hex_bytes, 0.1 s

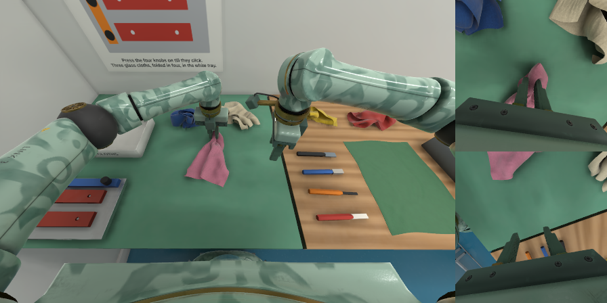R 133 351 257, -1 100 -1, 17 1 99, 50. L -55 456 398, 0 100 0, 100 0 -7, 13. Base. Head 0 55. Camera 1292, 0 82 57, 100 0 0

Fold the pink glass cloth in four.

8008008008008008009387FB8027FB80080080094B800800800800800
